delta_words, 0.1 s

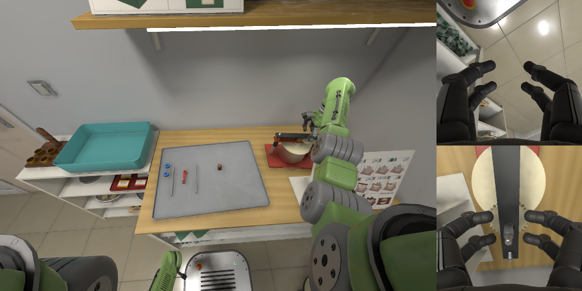R 466 566 536, -1 100 0, 5 0 100, 39, tips 18 -28 131, 18 28 130, -18 28 130, -18 -28 130. L -262 1071 2, -23 97 -11, -45 -21 -87, 40, tips 18 28 147, 18 -28 147, -18 -28 147, -18 28 147. Base. Camera 1618, 0 77 64, 100 0 0

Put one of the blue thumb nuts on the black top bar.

R up 1 tipaway 0 open 1t500499499i500500500m500500500r500500500 L right 0 close 1i500500500m500500500r500501500 B500500500
